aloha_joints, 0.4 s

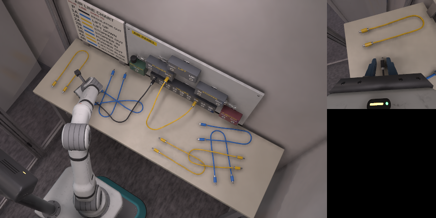R joints -31 19 110 48 37 -86, 489 369 916, 8 56 -82, 99 -16 -1, 28. Torso joints 371. Base. Camera 12 -357 2536, 35 17 -92, 53 -85 4
[-0.535, 0.339, 1.927, 0.834, 0.640, -1.501, 0.26, 0.371, 0.000, 0.000, 0.000]

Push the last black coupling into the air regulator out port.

[-0.524, 0.378, 1.984, 0.941, 0.572, -1.620, 0.26, 0.371, 0.000, 0.000, 0.000]
